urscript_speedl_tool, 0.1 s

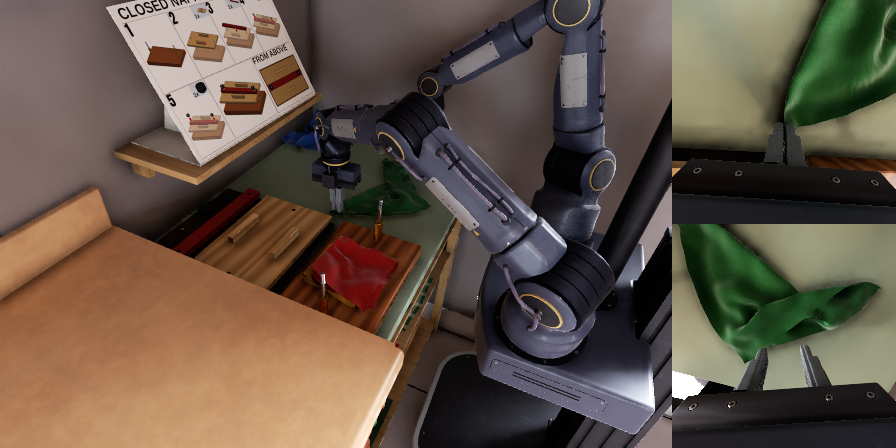R 220 591 1032, -7 100 5, 7 -4 100, 41. L 13 654 922, 5 100 -2, 89 -5 -45, 2. Base. Camera 680, 1 61 79, 100 -1 0

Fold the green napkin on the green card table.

speedl(in_tool([-0.021, -0.100, 0.004, -0.04, 0.03, 0.68]), a=5) # right
rq_move(160) # right
speedl(in_tool([0.000, 0.000, 0.000, 0.00, 0.00, 0.00]), a=5) # left
rq_move(255) # left
set_base([0.000, 0.000, 0.00])
